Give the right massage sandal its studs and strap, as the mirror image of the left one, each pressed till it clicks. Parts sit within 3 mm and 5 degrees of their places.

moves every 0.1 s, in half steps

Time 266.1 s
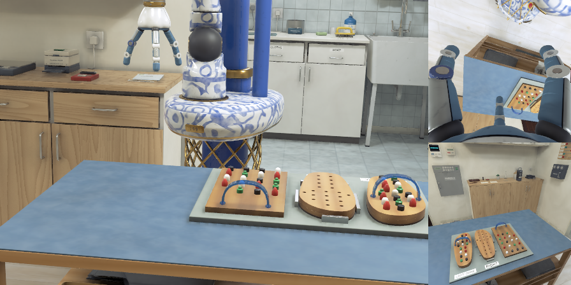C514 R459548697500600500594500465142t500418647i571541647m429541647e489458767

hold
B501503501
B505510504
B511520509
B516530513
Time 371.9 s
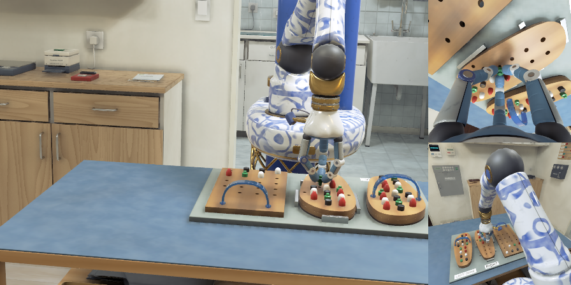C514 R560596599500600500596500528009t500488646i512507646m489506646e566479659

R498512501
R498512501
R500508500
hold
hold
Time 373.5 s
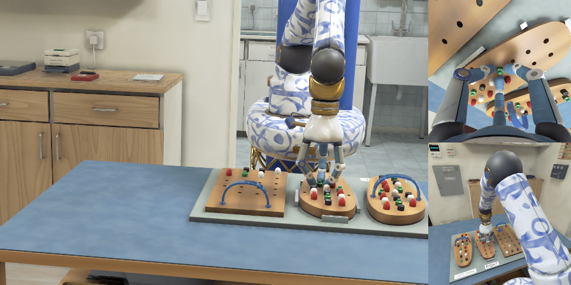C514 R559598599500600500596500528020t500482646i515509646m485509646e566480658

R498484501e506494508
R493470504m499501500
R470468517
R439474533
R418486543500502500500
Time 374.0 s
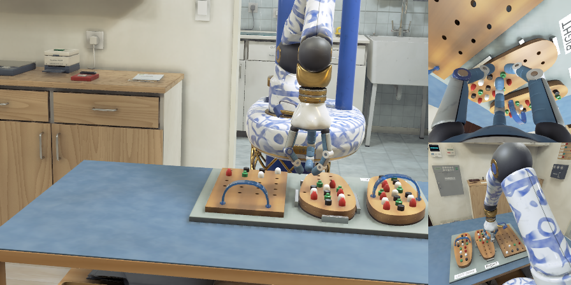C514 R551592603500600499596500528021t500481646i516509646m484509646e564476663

R411494547
R408500549501502502500
R408500549
R408500549501502502500e465492514
R408500549e466494513
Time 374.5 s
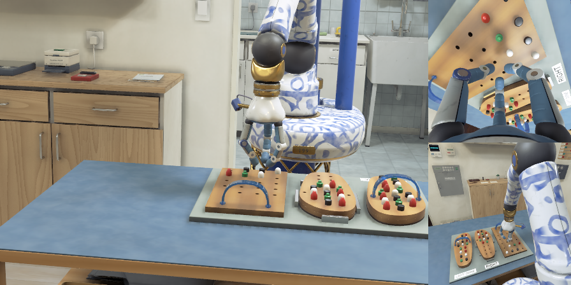C514 R527592616500600500597500526021t500481646i516509646m484510646e553472668

R414500547500502500500
R421500543500502500500
R439506533501502502500
R457512523501502502500
R479514512
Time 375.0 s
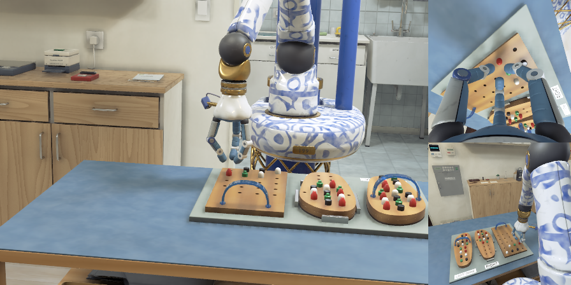C514 R511594625500600500597500524021t500481646i516509646m484510646e544472670

R493512504
R500508500
hold
R500502500
hold
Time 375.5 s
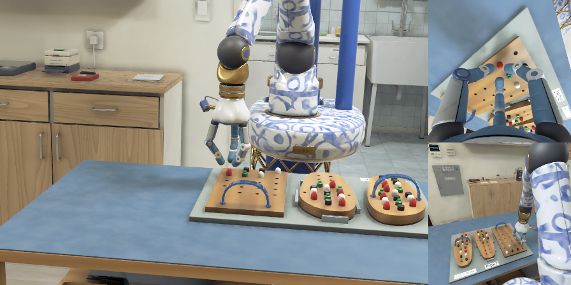C514 R510595625500600500597500524021t500481646i516509646m484510646e543472669

hold
hold
R502512499
R502524499
R502528499
R500524500
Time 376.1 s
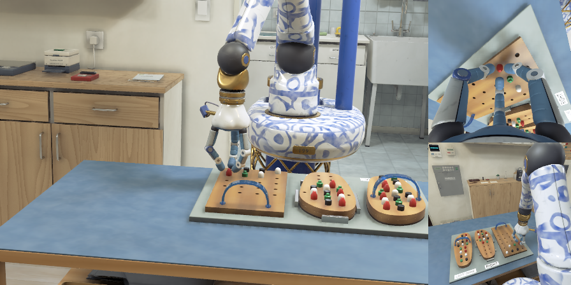C514 R510599625500600500597500524021t500481646i516509646m484510646e542474667

R500518500
R500512500
hold
hold
Rt500504501i497498501m503498501
hold
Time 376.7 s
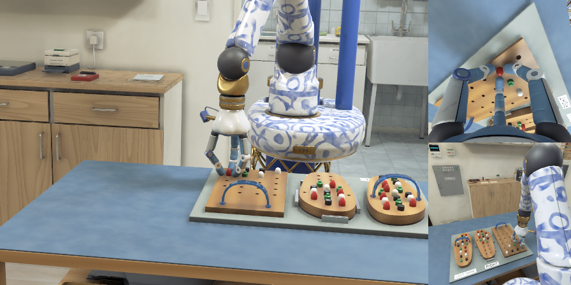C514 R510601625500600500597500524020t500482646i515509646m484509646e542475666

Rt500505500i496498500m504498500
Rt500506500i495498500m505497500
R500504500t500506500i495498500m505497500
Rt500500499i501500500m504497500
Rt500503498i497497498m503498498
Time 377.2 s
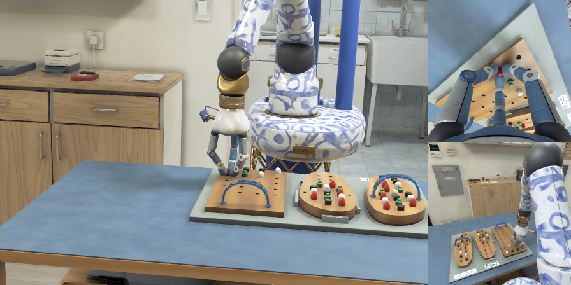C514 R510601625500600500597500524011t500487648i512507647m489507648e542475666

Rt500507496i492495495m507496495
Rt500509496i490495495m507496495
Rt500508497
R500498500t500507497
R500486500
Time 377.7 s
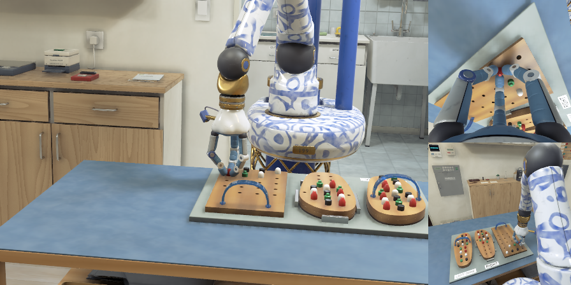C514 R510601625500600500597500524009t500488647i511507646m489506646e542475666

R502468499
R504448499
R525448492
R555462482e540484516
R583480471e548492504
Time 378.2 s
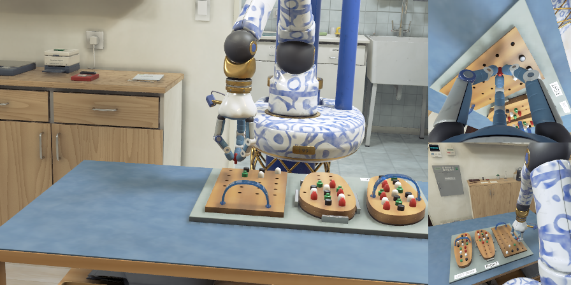C514 R516591623500600500597500524009t500488647i511507646m489506646e547471671

R595492467e547498497
R599498466
R601500464
R601500464
R599500466
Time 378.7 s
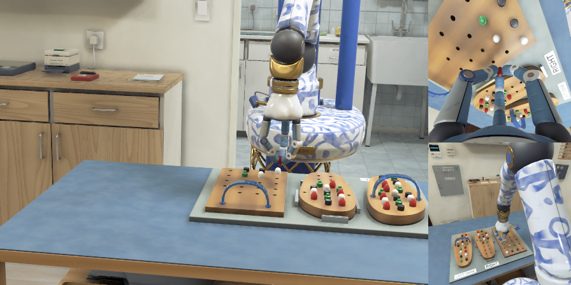C514 R542590614499600500597501524009t500488647i511507646m489506646e559471670

R599500466
R598500467
R588504470
R572508476500500497500e535514486
R547512484
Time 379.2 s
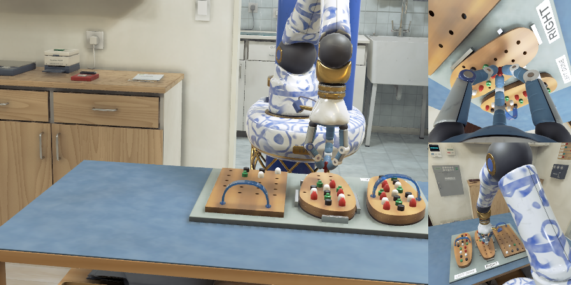C514 R565591606500600500597500524009t500488647i511507646m489506646e569474666

R522512492
R503510497
R497506500
R498504501
hold
